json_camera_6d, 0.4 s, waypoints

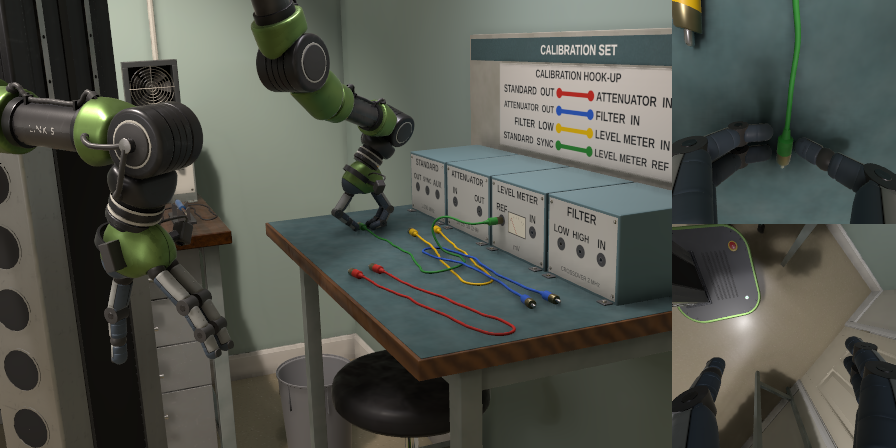R -191 137 863, 25 96 13, 86 -16 -49, 126, tips 0 -75 146, 12 74 147, -12 74 147. L 60 14 1678, 3 96 29, -93 14 -35, 21, tips 0 19 128, 12 -19 130, -12 -19 131. Base. Camera 1257, -5 -97 -24
{"right": {"position": [-0.191, 0.137, 0.863], "rotation": [0.451, -0.238, 0.860, 0.856, -0.156, -0.493], "gripper": 0.126, "thumb": [0.000, -0.075, 0.146], "index": [0.012, 0.074, 0.147], "middle": [-0.012, 0.074, 0.147]}, "left": {"position": [0.060, 0.014, 1.678], "rotation": [0.374, 0.260, -0.890, -0.927, 0.137, -0.349], "gripper": 0.021, "thumb": [0.000, 0.019, 0.128], "index": [0.012, -0.019, 0.130], "middle": [-0.012, -0.019, 0.131]}, "base": [0.000, 0.000, 0.000]}

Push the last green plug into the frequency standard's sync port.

{"right": {"position": [-0.191, 0.137, 0.863], "rotation": [0.451, -0.237, 0.860, 0.856, -0.157, -0.492], "gripper": 0.126, "thumb": [0.000, -0.075, 0.146], "index": [0.012, 0.074, 0.147], "middle": [-0.012, 0.074, 0.147]}, "left": {"position": [0.059, 0.018, 1.679], "rotation": [0.374, 0.259, -0.891, -0.927, 0.138, -0.349], "gripper": 0.008, "thumb": [0.000, 0.015, 0.129], "index": [0.012, -0.010, 0.130], "middle": [-0.012, -0.010, 0.130]}, "base": [0.000, 0.000, 0.000]}
